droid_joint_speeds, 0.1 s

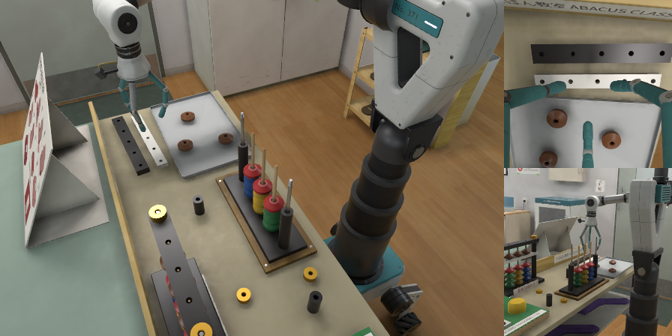R joints 83 70 -91 85 -92 80 -49, 519 -435 99, 0 0 -100, -44 -90 0, 71, tips 0 -42 199, 37 22 200, -36 21 200. Torso joints 364. Base. Camera 607 465 765, -30 -63 -71, -91 42 0

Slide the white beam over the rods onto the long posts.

[-0.02, -0.04, -0.09, -0.11, 0.03, -0.11, -0.08, 0.59, 0.000, 0.000, 0.000, 0.000, 0.000, 0.000, 0.000, 0.000, 0.000, -0.001, 0.000, 0.000, 0.00]
